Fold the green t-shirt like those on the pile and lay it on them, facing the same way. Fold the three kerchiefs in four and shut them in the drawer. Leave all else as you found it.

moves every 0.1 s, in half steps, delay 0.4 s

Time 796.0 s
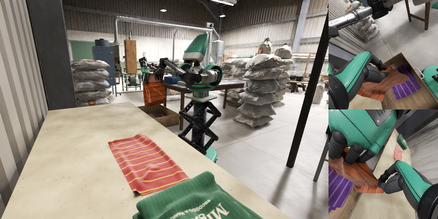C517 R460549620489599491547498412000t517533625i521547625m508548625r488547622l472549609e484528716 L493549637504600505547502412000t515464625i522450625m507450625r487453622l473451610e548529550

R526508482496500505500 L525510479
R532510478495500507500 L531512475498500499500
R536516473493500506500 L533516474
R537518471493500506500 L534520472
R532522472493500508500 L531524469
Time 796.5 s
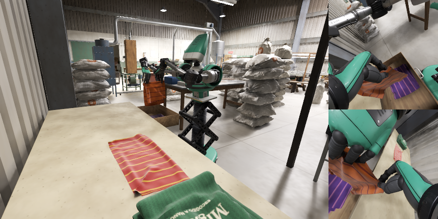C517 R463550618487599490547497412000t517533625i521548625m508548625r488547622l472549609e484529716 L495550636504600505547502412000t515464625i522450625m507450625r487453622l473451610e551530547

R528524470493500508500m497489494 L528524470498500499500
R524526471493500506500 L524526471
R522526470495498502500 L520528469499500497500
R520530469496498500500 L518532468499500497500
R517536468t504541479 L518534468e534510479
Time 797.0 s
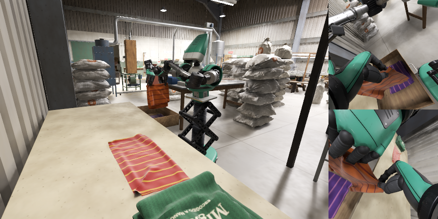C517 R471555611481597485547495412000t517533625i521548625m508548625r488547622l472549609e484531716 L503555628504600504547502412000t515464625i522450625m507450625r487453622l473451610e559534539

R516538470496500499500 L518538470496500499500
R514540473 L515540472
R512542479496500499500 L512542479
R508542484 L511542483499500497500
R506542489496500499500 L507540488496500499500
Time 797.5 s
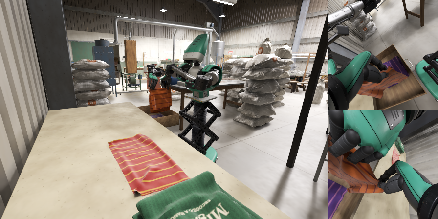C517 R476562603479596481548493413000t517534625i521548625m506548625r488547622l472549609e483534713 L508563620505600503547500412000t515464625i522450625m507450625r487453622l473451610e567538534

R505538493494500498500 L505538493496500499500
R503532497 L503532497
R501524498496500499500 L503524497498500499500
R501512498 L501512498
L500504500
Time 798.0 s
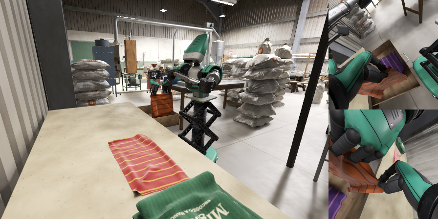C517 R480575597481596478547489413000t517534625i521548625m506548625r488547622l472549609e483540711 L511575614506600500547497412000t515464625i522450625m507450625r487453622l473451610e574543531

R500500500
hold
hold
hold
hold
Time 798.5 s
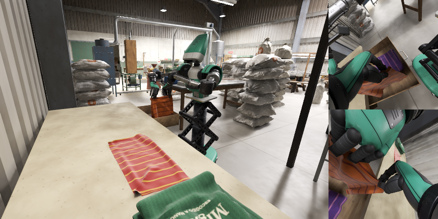C517 R480579597482595476547487413000t517534625i521548625m506548625r488547622l472549609e483542711 L512580613506600499547496412000t515464625i522450625m507450625r487453622l473451610e574544531

R499498502
hold
hold
hold
R500500500
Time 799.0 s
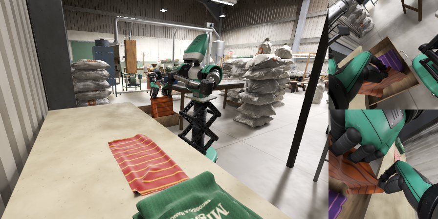C517 R480579597482595476547487413000t517534625i521548625m506548625r488547622l472549609e483542711 L512580613506600499547496412000t515464625i522450625m507450625r487453622l473451610e574544531

hold
R499502502 L499502502
R499508504 L499506504
R497514507 L497512507
R494516511498500499500 L496518511
R492518514 L494520515498500499500
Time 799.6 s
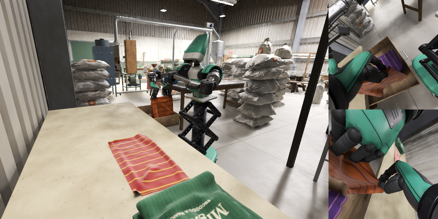C517 R480579597482595476547487413000t517534625i521548625m506548625r488547622l472549609e483542711 L512580614506600499547496412000t515464625i522450625m507450625r487453622l473451610e574544531

R492518516498500499500e506500517 L492518516
R490516520498500499500 L490514520
R487512523 L490512522
R486512525498500499500 L488510525498500499500
R486508527 L486508527
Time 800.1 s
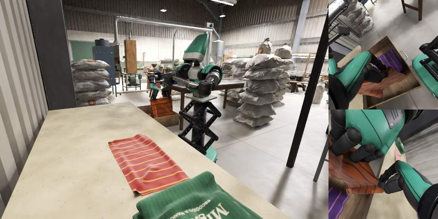C517 R478584600483595475547486413000t517534625i521548625m506548625r488547622l472549609e485543715 L510585617507600498547495412000t515464625i522450625m507450625r487453622l473451610e571546533

R486510525 L486508525
R487510523 L489510524
R488514521 L490514522
R488518521 L490518522e482502513
R491522518498500499500 L491522518
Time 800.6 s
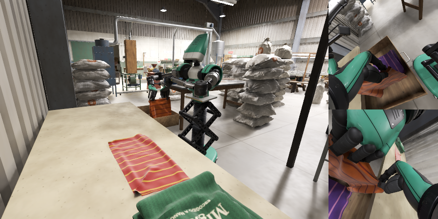C517 R475587606483595473547484413000t517534625i521548625m506548625r488547622l472549609e487544721 L506587623507600497547494412000t515464625i522450625m507450625r487453622l473451610e565548537

R493524512 L494524511
R497524507500500500500 L497524507
R499522504 L500522504
R499522502 L499520502
R500518500 L500518500
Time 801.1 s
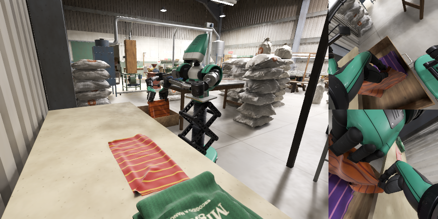C517 R472592611483595473547483413000t517534625i521548625m506548625r488547622l472549609e489546725 L504593628507600497547494412000t515464625i522450625m507450625r487453622l473451610e561549541

R500510500 L500512500
R500504500
L502500501
hold
hold
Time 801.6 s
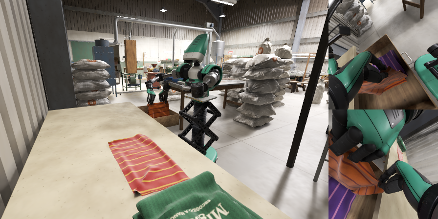C517 R472597612483595473547483413000t517534625i521548625m506548625r488547622l472549609e489547725 L504598629507600498547494412000t515464625i522450625m507450625r487453622l473451610e561552541

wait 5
R496502505 L498502506
R494506511 L494506511
R491510518 L491510518
R490512522498500499500 L490512522498500499500
R486514525 L489514524
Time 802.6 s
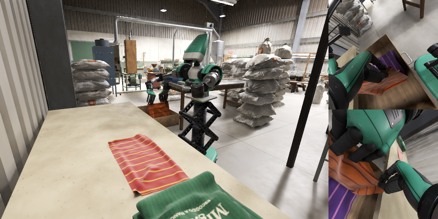C517 R472598612483595473547483413000t517534625i521548625m506548625r488547622l472549609e489547725 L504598629507600497547495412000t515464625i522450625m507450625r487453622l473451610e561552541

R486516525498500499500 L488516525
R486520525 L486518525
R486520525 L486518525
R486520525 L488520525
R486520525 L488522525
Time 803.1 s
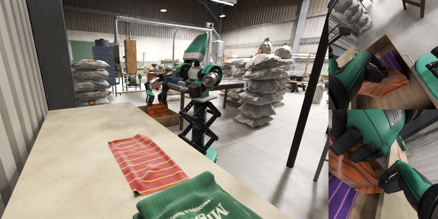C517 R469601617484595472547482413000t517534625i521548625m506548625r488547622l472549609e491548728 L501602634507600497547493412000t515464625i522450625m507450625r487453622l473451610e557553545

R489522524 L489522524
R487524523 L489522524
R487524523 L487522523
R490524522 L490522522e486504520
R490524522 L490522522
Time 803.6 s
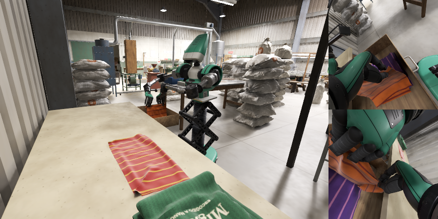C517 R465607625484594472547482413000t517534625i521548625m506548625r488547622l472549609e494549732 L497608642508600497547493412000t515464625i522450625m507450625r487453622l473451610e552557553

R488524521 L490524522
R488522521 L490524522
R490524522 L490524522
R490524522 L490524522
R488526521 L490526520
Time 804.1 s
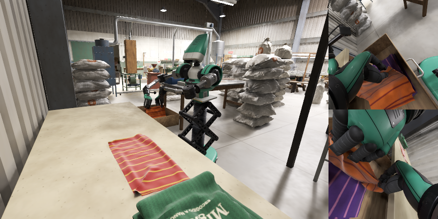C517 R462614631484594471547482413000t517534625i521548625m506548625r488547622l472549609e496551734 L494615648508600497547493412000t515464625i522450625m507450625r487453622l473451610e549559559

R488526519 L490524520
R488526519 L488524519
R490526520 L490526520
R490526520502500501500 L490526520
R492524516 L491524518
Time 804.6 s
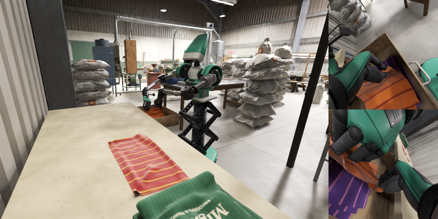C517 R459620636484594471547482413000t517534625i521548625m506548625r488547622l472549609e497552735 L491621653508600497547493412000t515464625i522450625m507450625r487453622l473451610e547562565

R492522514502500501500 L494522515
R493516512 L496518511502500501500
R495512509502500501500 L495512509
hold
R499502502
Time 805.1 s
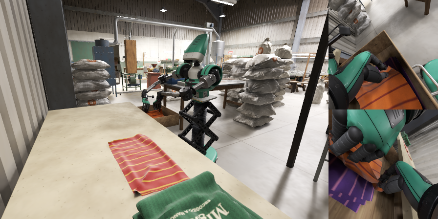C517 R456628641484595472547483413000t517534625i521548625m506548625r488547622l472549609e498555735 L488628658507600497547493412000t515464625i522450625m507450625r487453622l473451610e545566573

hold
L502500501
hold
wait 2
R499502502 L499502502
R499506504 L499504502
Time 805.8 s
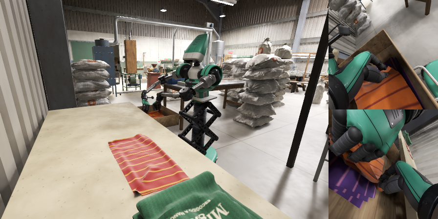C517 R455630643483595473547484413000t517534625i521548625m506548625r488547622l472549609e498555734 L487630659507600497547494412000t515464625i522450625m507450625r487453622l473451610e545567574

R499508504 L499508504
R497510503 L498510506
R497510503 L498512506
R498510506 L498510506
R499508504 L499508504
R499506502 L499506504
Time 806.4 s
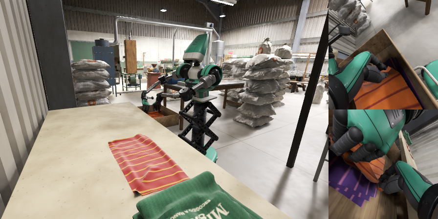C517 R455631644483595473547484413000t517534625i521548625m506548625r488547622l472549609e498556734 L487632660507600497547494412000t515464625i522450625m507450625r487453622l473451610e545567576

R499504502 L499504502
hold
hold
hold
R500498500t503537482i497482491m499491495r500502500l500502500 L499498502t504463482i497518491m498509495r500498500l499498500
